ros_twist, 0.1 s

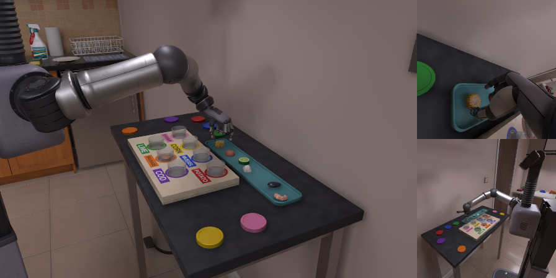R 592 -162 900, 0 0 -100, 46 -89 1, 32, tips 12 10 105, 12 71 106, 5 36 62, -8 34 55. Base. Camera -124 -900 1336, 61 69 -40, 74 -67 -2

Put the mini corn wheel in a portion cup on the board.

twist: {linear: {x: -0.007, y: 0.018, z: -0.016}, angular: {x: 0.00, y: 0.00, z: 0.00}}
gripper: {position: 0.028}
thumb: {thumb_x: 0.000, thumb_y: 0.000, thumb_z: 0.000}
index: {index_x: 0.000, index_y: -0.012, index_z: 0.000}
middle: {middle_x: 0.000, middle_y: 0.000, middle_z: 0.000}
ring: {ring_x: 0.000, ring_y: 0.000, ring_z: 0.000}
cmd_vel: {linear: {x: 0.000, y: 0.000}, angular: {z: 0.00}}
